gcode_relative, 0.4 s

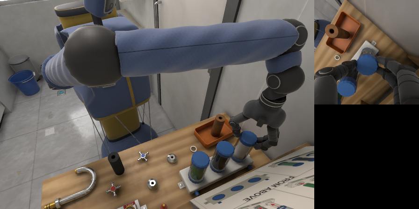R 729 285 995, 0 0 -100, 88 47 0, 48, tips 0 -36 176, 15 35 177, -15 35 177. Base. Camera 879 -151 1530, -62 32 -71, 49 87 -4

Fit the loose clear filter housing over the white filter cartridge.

G91 G1 X-0.1 Y0.0 Z-1.9 A-0.1 B0.0 C-8.1 S53.5
M100 (thumb) 0.0 -29.6 8.8
M100 (index) 0.0 24.4 5.6
M100 (middle) 0.0 24.4 5.7
